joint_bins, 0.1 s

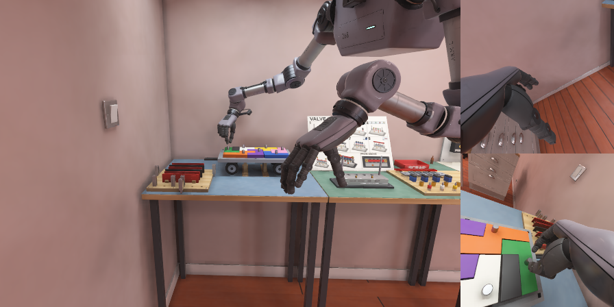R joints 1 54 64 99 -66 -82, 380 -574 135, 3 6 -100, 69 72 7, 10, tips 15 29 124, 22 64 126, 5 44 74, -11 40 66, -27 37 59. L joints -22 7 134 1 -76 0, 340 301 222, -1 9 -100, -100 4 2, 96, tips 15 12 123, 26 -105 124, 5 -106 125, -16 -106 122, -40 -102 103. Torso joints 649. Base. Camera 590 784 415, -15 -96 -24, -99 16 0

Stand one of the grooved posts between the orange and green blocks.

124 130 132 131 133 129 34 128 128 128 128 128 128 128 128 128 128 128 128 128 128 128 128 128 128 128 128 128 255 128 128 128 128 128 128 128 128 128 128 128 128 128 128 128 128 128 128 128
